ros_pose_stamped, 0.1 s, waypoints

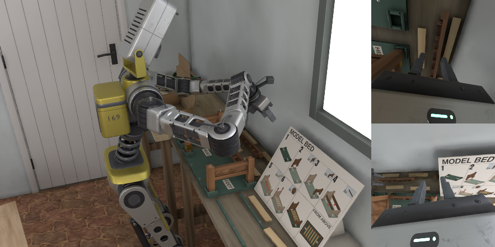R 496 -213 301, 60 11 -80, 18 -98 0, 36. L 546 168 85, 0 4 -100, 100 -10 0, 41. Base. Camera -134 -1393 933, 22 87 -44, 96 -28 -6
right_pose: {position: {x: 0.4955, y: -0.2125, z: 0.3005}, orientation: {x: -0.943, y: -0.087, z: -0.318, w: 0.031}}
right_gripper: {position: 0.0365}
left_pose: {position: {x: 0.5465, y: 0.1681, z: 0.0846}, orientation: {x: -0.741, y: -0.672, z: -0.015, w: 0.016}}
left_gripper: {position: 0.0407}
base: {forward: 0.0000, left: 0.0000, turn_left: 0.000}

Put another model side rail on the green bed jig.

right_pose: {position: {x: 0.5011, y: -0.2283, z: 0.3159}, orientation: {x: -0.939, y: -0.041, z: -0.340, w: 0.014}}
left_pose: {position: {x: 0.5479, y: 0.1654, z: 0.0748}, orientation: {x: -0.707, y: -0.707, z: 0.001, w: 0.000}}
left_gripper: {position: 0.0400}
base: {forward: 0.0007, left: 0.0000, turn_left: 0.000}
